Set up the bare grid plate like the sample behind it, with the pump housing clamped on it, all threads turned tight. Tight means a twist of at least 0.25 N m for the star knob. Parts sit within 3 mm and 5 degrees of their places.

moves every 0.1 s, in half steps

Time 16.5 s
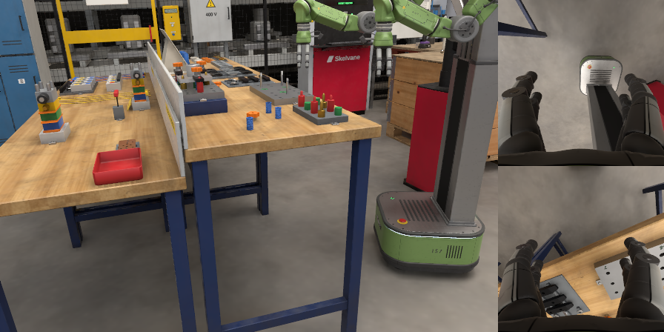C522 R563565727500600500486500401126t518426647i518574647m482574647r482426647e637521734 L630564646500600500514500599126t518574647i518426647m482426647r482574647e703528642

R503498501 L503500501t500499500i500501500m500501500r500499500
R504486503t500506500i500494500m500494500r500506500 L494498501500504500500t500494500i500506500m500506500r500494500
R505464506t500512500i500489500m500489500r500511500 L479496502500512500500t500488500i500512500m500512500r500488500
R513448520t500511500i500489500m500489500r500511500 L452492502500524500500t500489500i500511500m500511500r500489500
R524444542t500509499i500490499m500490499r500510499 L426490504500536500500t500491500i500511500m500511500r500489500
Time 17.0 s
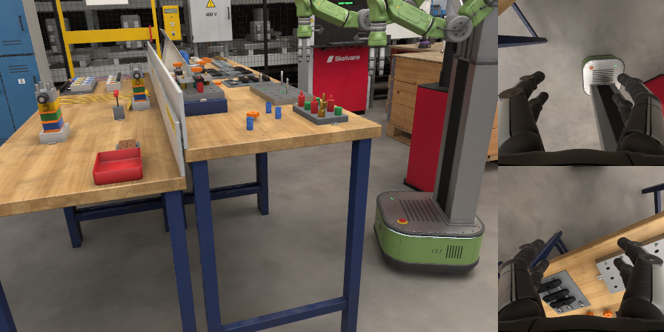C522 R564557730500600500486500401108t518438647i518562647m482562647r482438647e637518735 L622564646501600500527500596107t518562647i518438647m482438647r482562647e697527643

R537452569t500506500i500489500m500489500r500511500 L404486506501548502500t500494500i500511500m500511500r500489500
R549470592t500505500i500489500m500489500r500511500 L389484507499560503500t500495500i500511500m500511500r500489500
R556482606t500505500i500488500m500488500r500512500 L379480506499572503500t500495500i500511500m500511500r500489500
R561486610t500507500i500489500m500489500r500511500 L374478504499582503500t500493500i500511500m500511500r500489500
R561486610t500508500i500489500m500489500r500511500 L378476495502590504500t500492500i500511500m500511500r500489500
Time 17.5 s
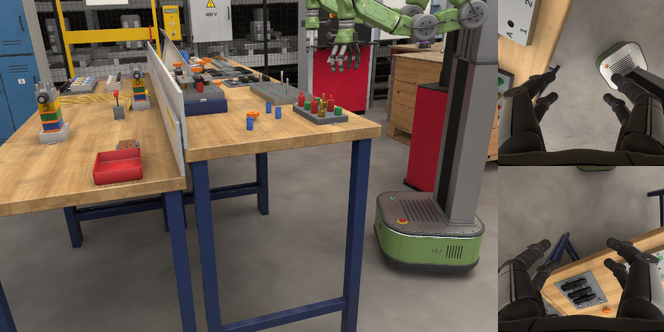C522 R577550755499600499486499401081t518448647i518545647m482545647r482455647e648516746 L591560647501600500579499562081t518552647i518455647m482455647r482545647e666525644

R561486610t500508500i500488500m500488500r500512500 L386474484502596504500t500492500i500512500m500512500r500488500
R561486610t500509500i500488500m500488500r500512500 L404474470502600504500t500491500i500512500m500512500r500488500
R562486608t500509500i500488500m500488500r500512500 L427474459500604504500t500491500i500512500m500512500r500488500
R563486609t500509500i500494500m500494500r500506500 L456474449500606504500t500492500i500506500m500506500r500494500
R563486609t500511500i500495500m500495500r500505500 L483472441499606503500t500489500i500506500m500506500r500494500
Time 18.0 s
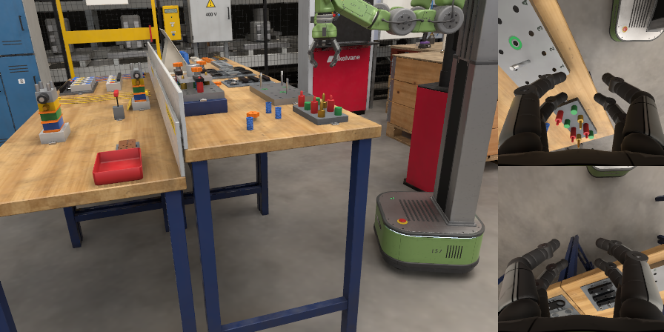C522 R592546784500600499486499401052t518462647i518530647m482530647r482470647e659512757 L571553637501600500596499473052t518538647i518470647m482470647r482530647e643519641

R559486607t500512500i500496500m500496500r500504500 L502474438499604503500t500488500
R557488603t500503500i500493499m500493499r500507499 L509474435501600502500t500496499i500507498m500507498r500493498
R549490587t500513496i500477493m500477493r500523493 L511476434500596500500t500487496i500522493m500522493r500478493
R535492563t500502500i500498500m500498500r500502500 L512478435498592501500t500498500i500501500m500501500r500499500
R520494535t500512498i500490497m500490497r500510497 L512482440498584501500t500489498i500510498m500510498r500490498
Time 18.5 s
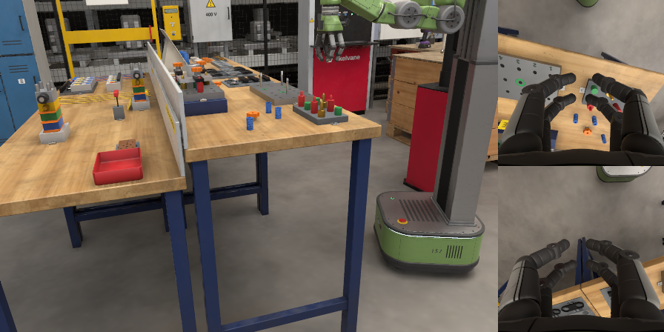C522 R604544807500600499486499401026t518475646i518517645m482517645r482483645e664509767 L573547620500600500539500408026t518525646i518482645m482482645r482517645e644513634

R509496513t500498502i500511503m500511503r500489503 L514484444500576500500t500502502i500489503m500489503r500511503
L514484448500566500500
Rt500495501 L513486455500554500500
L512490467498540501500t500502500
L510492479498528501500
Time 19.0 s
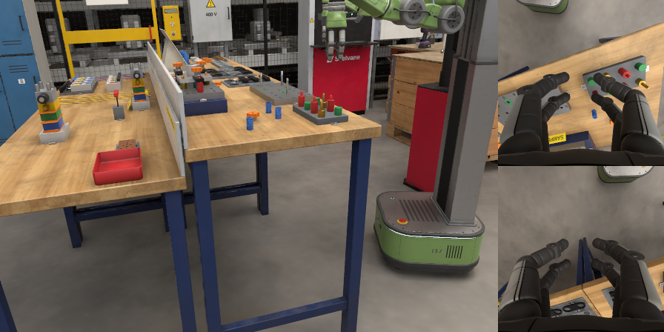C522 R605544808500600500486500401036t518474647i518525647m482525647r482475647e665508768 L576544608499600500490500401036t518526647i518474646m482474646r482526646e645510629

L506496490499514498500
hold
R502500499 L503498501500500500500
hold
hold
hold
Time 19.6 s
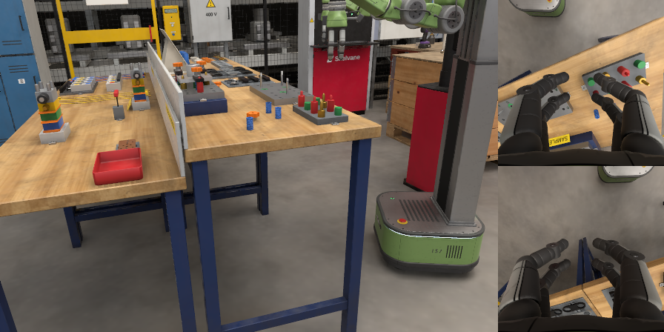C522 R605544808500600500486500401036t518474646i518526647m482526647r482474647e665508767 L576544608500600500486500401036t518526646i518474646m482474646r482526646e645509629

hold
R504496500 L504498500
Re510470493 Le505484502
R504498498
hold
hold
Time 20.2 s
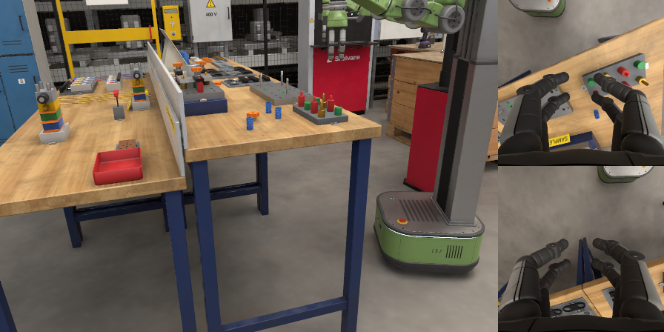C522 R605544808500600500486500401036t518474646i518526647m482526647r482474647e665508767 L576544608500600500486500401036t518526646i518474646m482474646r482526646e646507629

L502498499
B506499502
B515498506
B525497511
B534497515
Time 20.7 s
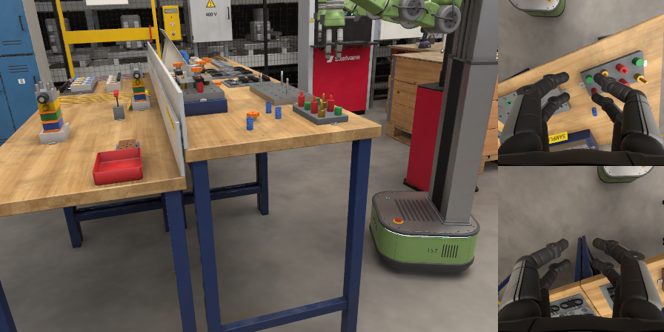C522 R596543807500600500488500401036t518474646i518526647m482526647r482474647e658508768 L572543606500600500488500401036t518526646i518474646m482474646r482526646e641507629

R492504502 B542496517
B547495519
B550495520
B551495521
B549495521
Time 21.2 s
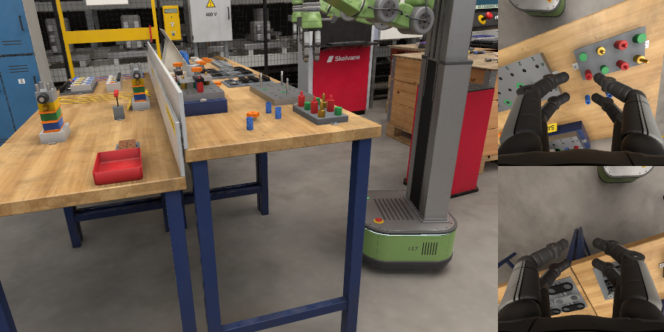C522 R561544804500600500495500400036t518474646i518526647m482526647r482474647e628508769 L552544602500600500496500400036t518526646i518474646m482474646r482526646e621507630

B546496520
B541496518
B535497515
B526497511
B517498506
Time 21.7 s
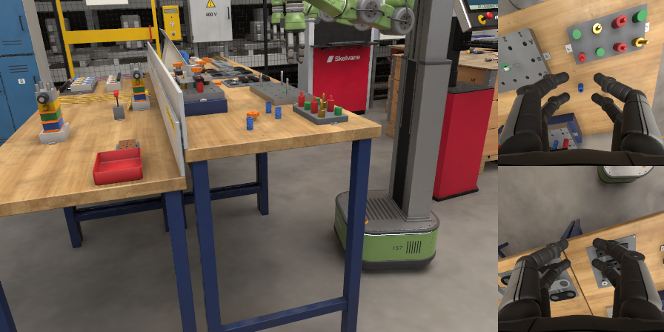C522 R536544799501600500501500400036t518474646i518526647m482526647r482474647e604508768 L538544597500600500501500400036t518526646i518474646m482474646r482526646e606507629

hold
hold
hold
hold
hold
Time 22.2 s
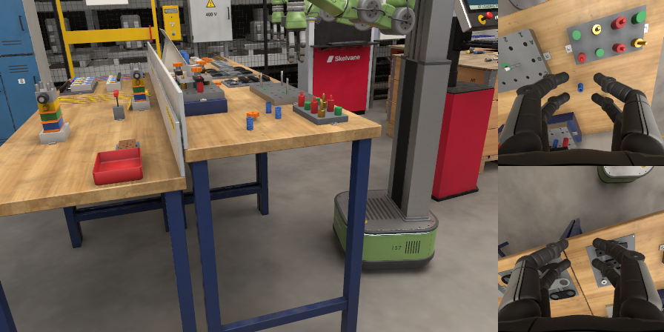C522 R537543799500600500501500400036t518474646i518526647m482526647r482474647e602508768 L539543597500600500501500400036t518526646i518474646m482474646r482526646e604507629

hold
hold
hold
hold
hold
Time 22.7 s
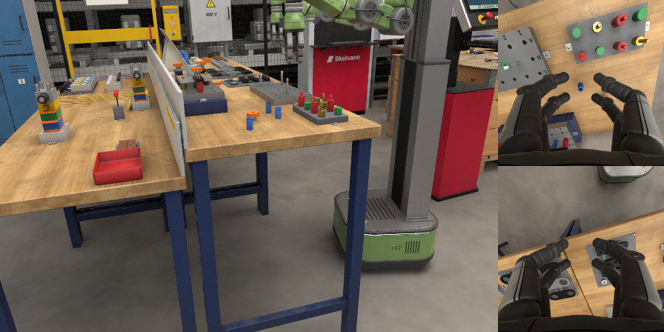C522 R536544799500600500501500400036t518474646i518526647m482526647r482474647e601508768 L538544597500600500501500400036t518526646i518474646m482474646r482526646e604507629

L506522499499500507500t500498500i500503500m500503500r500497500
L509550500500500513500t500496499i500505499m500505499r500495499
L513576500499500521500t500488497i500517495m500517495r500483495
L517586498499500525500t500498499i500503499m500503499r500497499e557586518
L515570499499500521500t500502501i500496501m500496501r500504501
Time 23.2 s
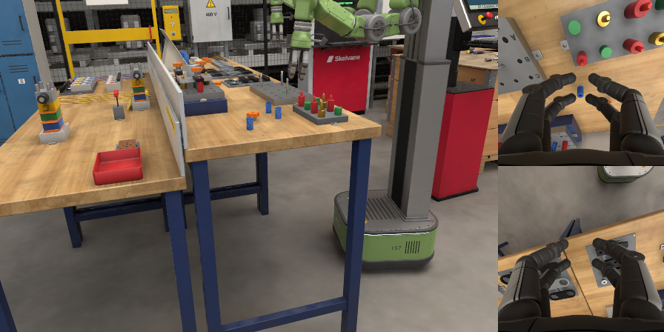C522 R536544799500600500501500400036t518474646i518526647m482526647r482474647e601508768 L541560597485599500501500400020t518519645i518483644m482483644r482517644e613523631

L510540497500500513500t500505502i500492503m500492503r500508503
L506522499499498507500
L504516500500498504500
L503508501
L502504499
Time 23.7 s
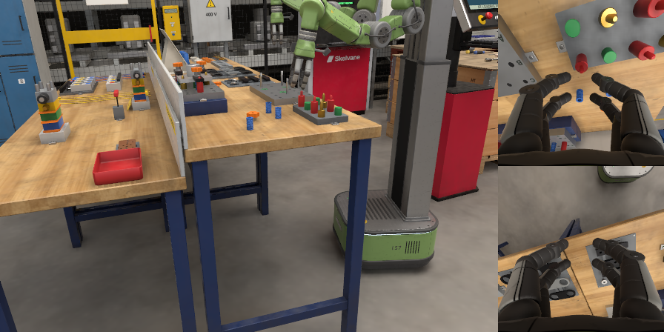C522 R536544799500600500501500400036t518474646i518526647m482526647r482474647e601508768 L541565597479598500502500400030t518523647i518477647m482477647r482523647e618529633

L502502499
hold
hold
hold
L500512500
L498526501499502503500
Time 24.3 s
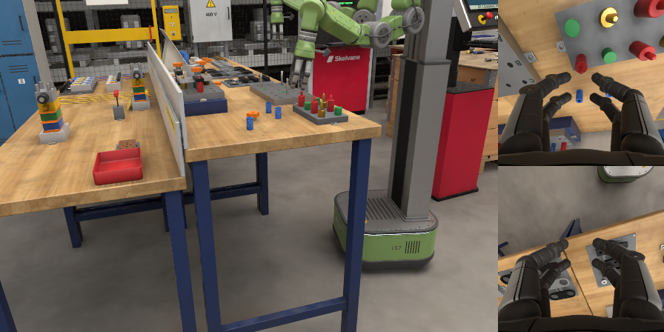C522 R536544799500600500501500400036t518474646i518526647m482526647r482474647e601508768 L541567596479598500502500400030t518523647i518477647m482477647r482523647e618530633

L500534500
L502536499t500497500i500503500m500503500r500497500
L502534499t500492500i500509500m500509500r500491500
L503528501500500500500t500496500i500503500m500503500r500497500
L503516501t500495498i500508497m500508497r500492497
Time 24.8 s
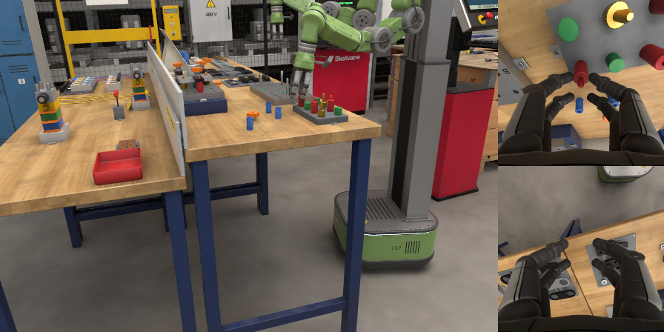C522 R536544799500600500501500400036t518474646i518526647m482526647r482474647e601508768 L541576596479598500501500400021t518518647i518481647m482482647r482518647e619534634

Lt500490496i500516493m500515494r500486494
Lt500485493i500523490m500521490r500479490
Lt500485494m500516493r500484493
Lt500484494i500523491r500489496
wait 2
Lr500490495
L502496499
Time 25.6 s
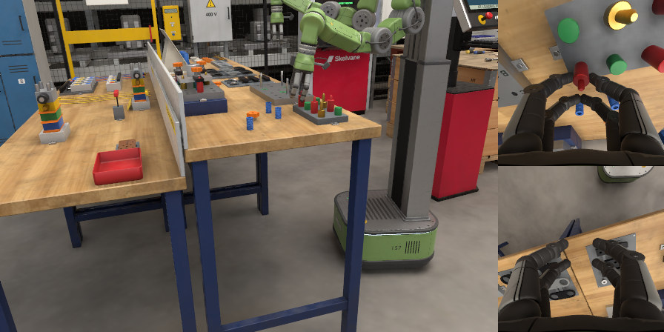C522 R536544799500600500501500400036t518474646i518526647m482526647r482474647e601508768 L541576597479598500501500400018t518517646i518483646m482494642r482505642e619535634

L502476499
L499456507
L485454537500504500500
L471464571500508500500
L462474598500510500500
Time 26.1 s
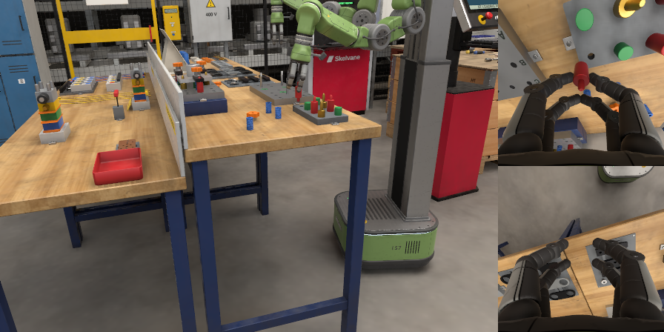C522 R536543799500600500501500400036t518474646i518526647m482526647r482474647e601508768 L537568604479598500499500400018t518517646i518483646m482494642r482505642e617531636

L460482615500510500500
L461484621502512499500
L465482621502512499500
L472484620502512499500
L477484622500512500500
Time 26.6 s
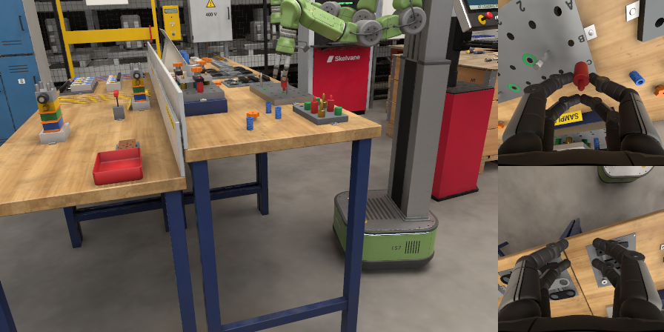C522 R536544799500600500501500400036t518474646i518526647m482526647r482474647e601508768 L527564636480598502488499401018t518517646i518483646m482494642r482505642e613527644

L482484624501512502500
L485482624503512501500
L491484624502512499500
L496484623502512499500
L500484623503512501500
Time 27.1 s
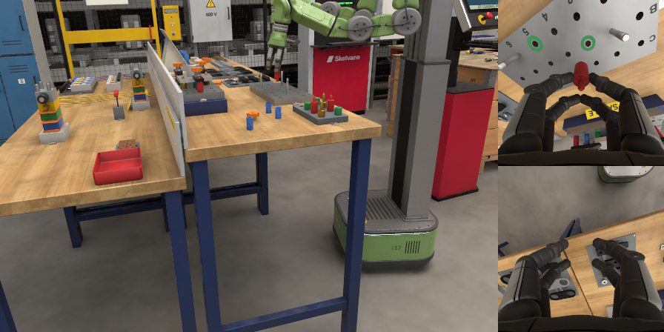C522 R536544799500600500501500400036t518474646i518526647m482526647r482474647e601508768 L523561669480598504478499403018t518517646i518483646m482494642r482505642e608524655

L505484623503512501500
L511484622501514502500
L515484621500512500500
L517494613502510499500
L517508599503510501500
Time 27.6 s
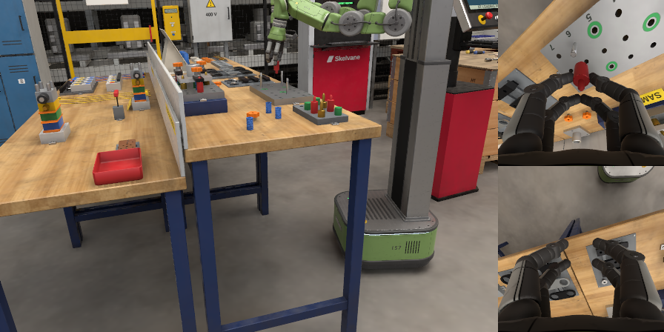C522 R536544799500600500501500400036t518474646i518526647m482526647r482474647e601508768 L525558703481598506467499405018t518517646i518483646m482494642r482505642e605519668

L515534569503508501500
L511552539
L507548514
L504530503501502502500
L504518498
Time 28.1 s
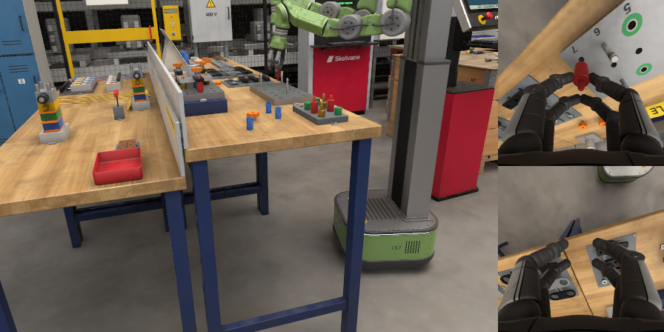C522 R536544799500600500501500400036t518474646i518526647m482526647r482474647e601508768 L527568713481598507464500407018t518517646i518483646m482494642r482505642e605523672

L504510498
L503504496
L501502497
hold
hold
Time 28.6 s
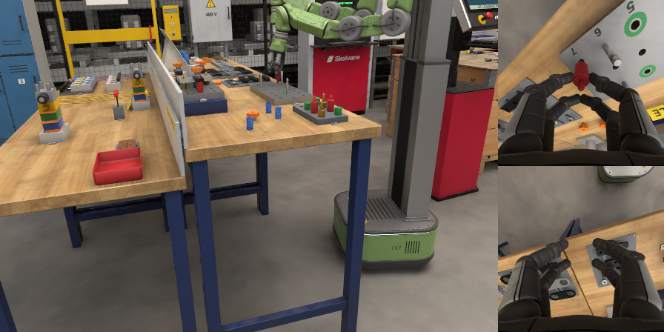C522 R536544799500600500501500400036t518474646i518526647m482526647r482474647e601508768 L527570713480598508463500407018t518517646i518483646m482494642r482505642e606524671

L504498498
hold
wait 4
L502496495
hold
L503498496
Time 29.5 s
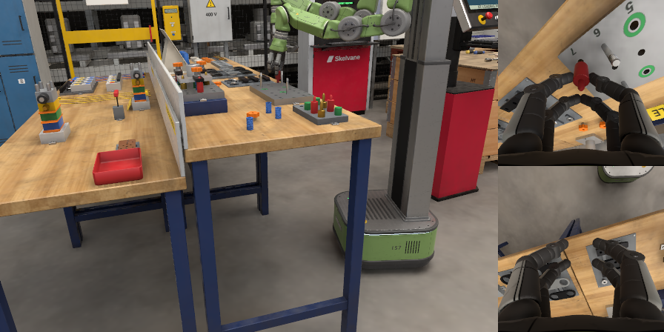C522 R536544799500600500501500400036t518474646i518526647m482526647r482474647e601508768 L527570713480598508463500407018t518517646i518483646m482494642r482505642e606524671

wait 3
L504500498
L505504497
L505508497
L504508498
L502508499
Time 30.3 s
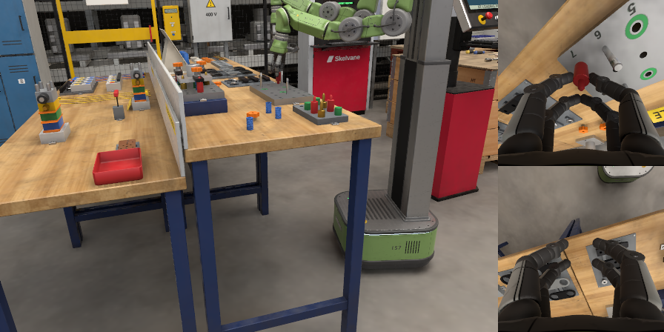C522 R536544799500600500501500400036t518474646i518526647m482526647r482474647e601508768 L528572713480598508463500407018t518517646i518483646m482494642r482505642e606525671

L502508499
L501508497
L503508496t500488495i500517493m500508496r500493496
L503508496t500496499i500506498m500503499r500497499
L504508498t500501500i500499500m500499500r500501500
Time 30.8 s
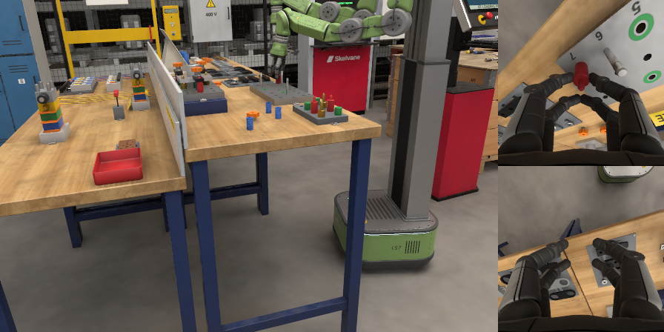C522 R536544799500600500501500400036t518474646i518526647m482526647r482474647e601508768 L527575713480598508463500407019t518517646i518482646m482494642r482506642e607526671

Lt500501500i500499500m500499500r500501500
Lt500502500i500499500m500498500r500502500
Lt500502500i500498500m500498500r500502500
Lt500505500i500495500m500492501r500508501
Lm500489503r500512503
Lt500502500i500498500m500489503r500512503
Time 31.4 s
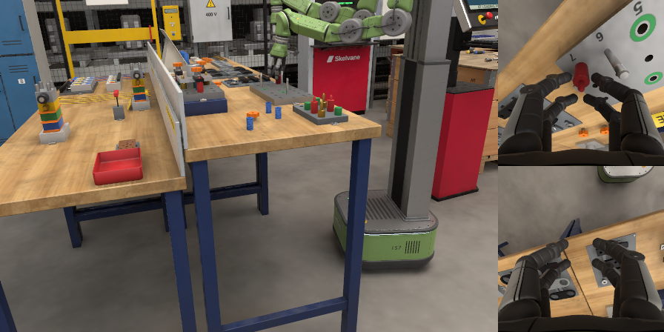C522 R536544799500600500501500400036t518474646i518526647m482526647r482474647e601508768 L528575713480598507463500407030t518523647i518477647m482486644r482514644e607527671

Lm500492503r500509503
hold
L501494497m500497501
L501474497
L503448496m500499500
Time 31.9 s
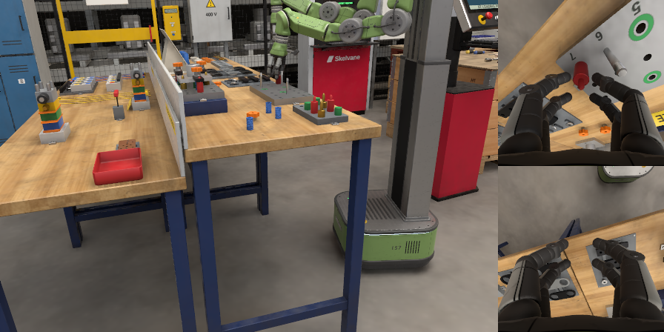C522 R536544799500600500501500400036t518474646i518526647m482526647r482474647e601508768 L527573713480598508463500407031t518523647i518477647m482477647r482522647e606526671

L504430487
L507426470
L513452433
L517482397
L519500378501500497500
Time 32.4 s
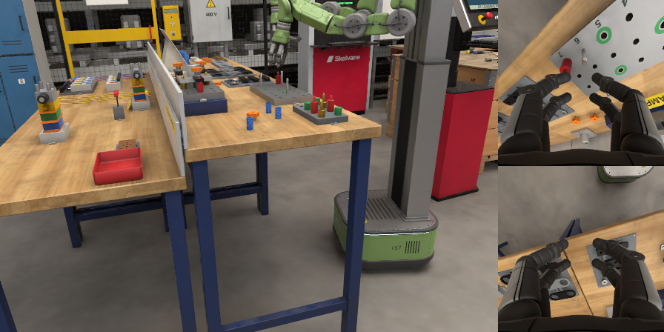C522 R536544799500600500501500400036t518474646i518526647m482526647r482474647e601508768 L529560700480598508463500407031t518523647i518477647m482477647r482522647e610522665

L519504371
L521506370
L521506370
L519506371
L520506373
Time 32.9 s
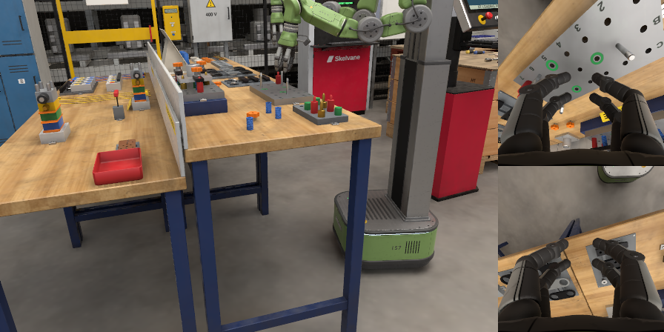C522 R536544799500600500501500400036t518474646i518526647m482526647r482474647e601508768 L534561666481598509463501407031t518523647i518477647m482477647r482522647e619526652

L520506373
L520506373
L520506373
L520506373
L520506373
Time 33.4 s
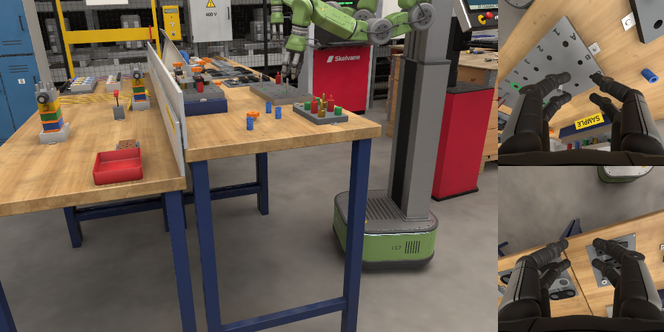C522 R536544799500600500501500400036t518474646i518526647m482526647r482474647e601508768 L539563632481598509463501407031t518523647i518477647m482477647r482522647e623527644

L521506375
L521506375
L521504375
L520504373
L519504374
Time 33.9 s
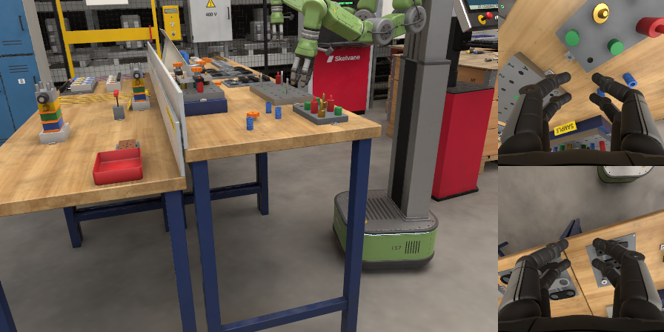C522 R536544799500600500501500400036t518474646i518526647m482526647r482474647e601508768 L545564598481598509463501407031t518523647i518477647m482477647r482522647e619526632

L519504378
L518504385
L514504417
L508502453
L504502478
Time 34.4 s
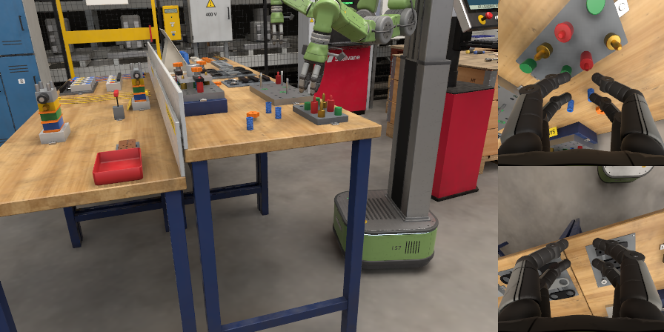C522 R536543798500600500501500400036t518474646i518526647m482526647r482474647e601508768 L549566573481598509463501407031t518523647i518477647m482477647r482522647e615524620

L503498489
L502500495
hold
L501500497
hold
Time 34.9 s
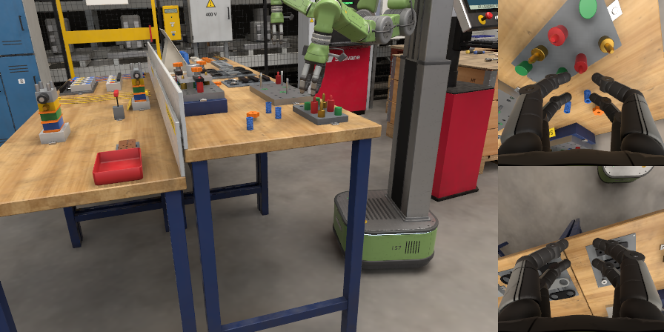C522 R536544799500600500501500400036t518474646i518526647m482526647r482474647e601508768 L549566571481598508463501407031t518523647i518477647m482477647r482522647e614524618

hold
L503498501
hold
hold
L503498501
hold
L502498504
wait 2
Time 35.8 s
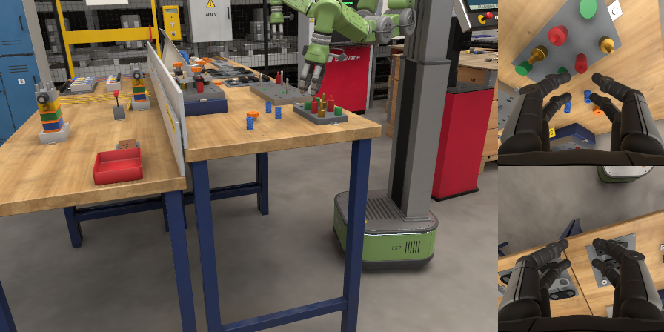C522 R536544799500600500501500400036t518474646i518526647m482526647r482474647e601508768 L549566572481598508463500407031t518523647i518477647m482477647r482522647e614524619

L503498501
hold
L503500501
L501512502
L501524502
L501532502
L503534501t500497500i500503500m500503500r500497500
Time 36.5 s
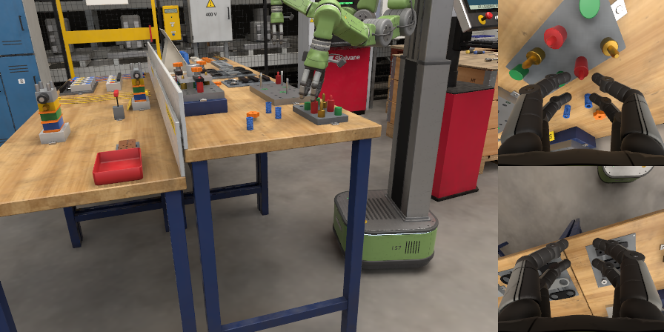C522 R536544799500600500501500400036t518474646i518526647m482526647r482474647e601508768 L549572572481598508463500407030t518523647i518477647m482477647r482522647e615526619

L504532503t500492500i500509500m500508500r500492500
L503526501t500496500i500503500m500503500r500497500
L503516501t500495498i500508497m500508497r500492497
Lt500490496i500515494m500514494r500486494
Lt500485494i500523490m500521491r500479491
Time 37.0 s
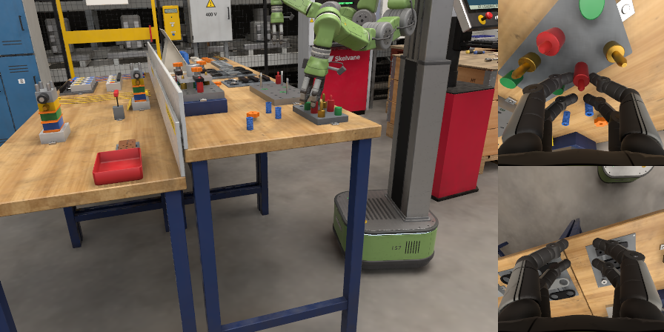C522 R536544799500600500501500400036t518474646i518526647m482526647r482474647e601508768 L549577572481598508463500407019t518517646i518483646m482491643r482509643e615529620

Lm500516493
Lt500484494i500523491m500511496
hold
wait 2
L503476501
L502452504
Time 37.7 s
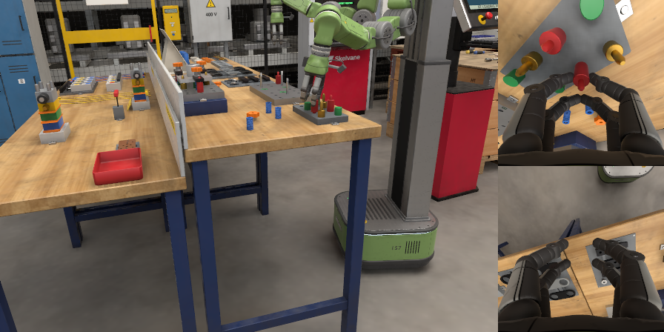C522 R536544799500600500501500400036t518474646i518526647m482526647r482474647e601508768 L549573572481598508463500407018t518517646i518483646m482494642r482506642e615529620

L497430513
L492424529
L484434556
L476454580
L467474602500500500500
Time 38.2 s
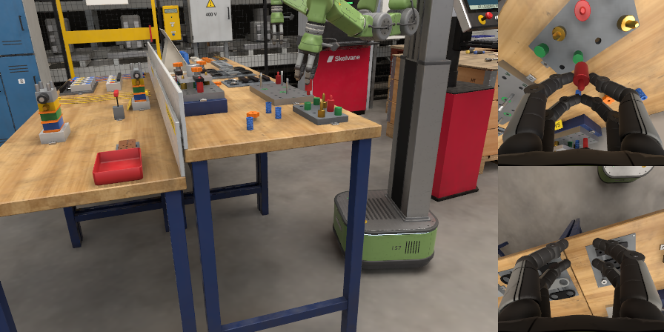C522 R536544799500600500501500400036t518474646i518526647m482526647r482474647e601508768 L544559585481598507463500407018t518517646i518483646m482494642r482506642e615521624

L463486613
L464492618
L464492618
L463492616
Re498498501 L463492616e482506536
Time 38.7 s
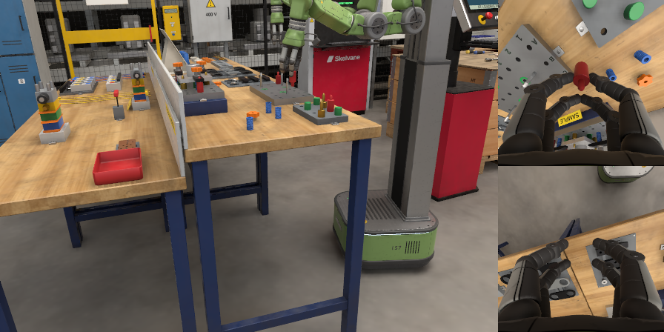C522 R536544799500600500501500400036t518474646i518526647m482526647r482474647e601508768 L533557617481598507464499407018t518517646i518483646m482494642r482506642e614521636

L463490616
L463490616
L464490618
L464492618
L464492615
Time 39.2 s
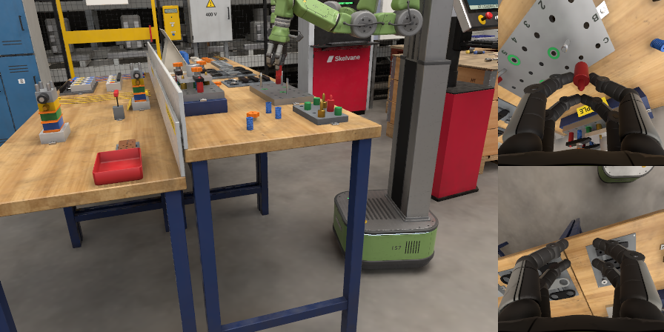C522 R536544799500600500501500400036t518474646i518526647m482526647r482474647e601508768 L523555648481598507464500407018t518517646i518483646m482494642r482506642e608520646

L464492615
L463490616
L463490616
L463490613
L463490613
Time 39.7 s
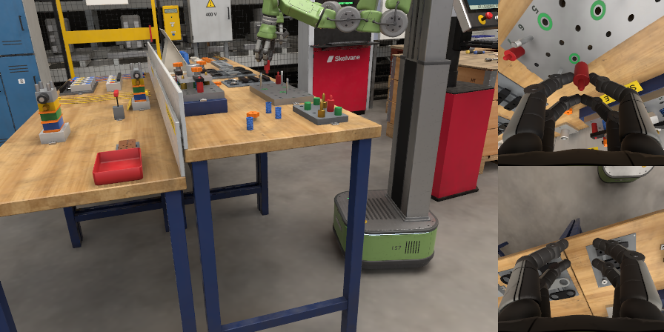C522 R536544799500600500501500400036t518474646i518526647m482526647r482474647e602508768 L512553680481598507464500407018t518517646i518483646m482494642r482506642e598515658

L463490613
L464496610
L470512594501500502500
L477534573
L486558543
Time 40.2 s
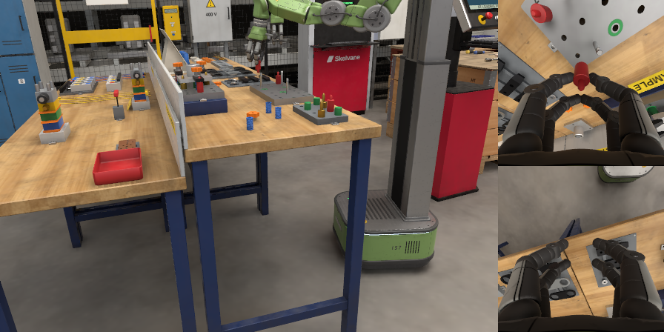C522 R536544799500600500501500400036t518474646i518526647m482526647r482474647e602508768 L504558705481598507464500407018t518517646i518483646m482494642r482506642e587509672

L496572518
L501558502
L502536495
L502518495
L503512496
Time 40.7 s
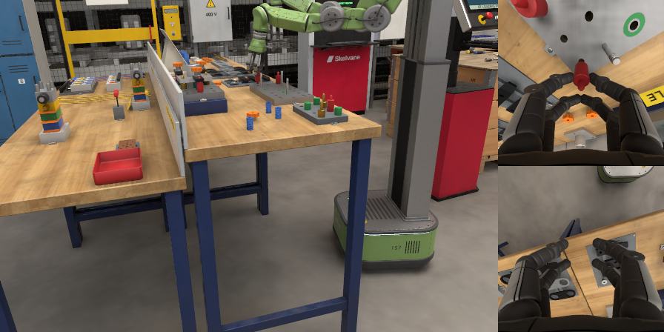C522 R536544799500600500501500400036t518474646i518526647m482526647r482474647e602508768 L503569707481598507464500407018t518517646i518483646m482494642r482506642e587514673

hold
L503502496
L503500496
hold
hold
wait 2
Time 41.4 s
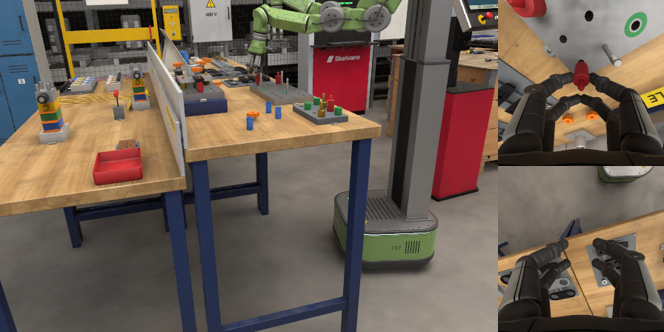C522 R536544799500600500501500400036t518474646i518526647m482526647r482474647e602508768 L503570706481598507464500407018t518517646i518483646m482494642r482506642e587515673

L503498496
hold
hold
L503496496
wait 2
L504500498
L506502499
L506506499
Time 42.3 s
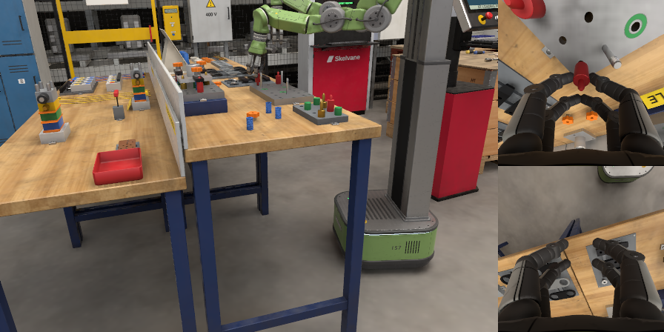C522 R536544799500600500501500400036t518474646i518526647m482526647r482474647e602508768 L503571706481598507464500407018t518517646i518483646m482494642r482506642e587515672

L504506498
L504508498
L504508498
L503508496
L503506496
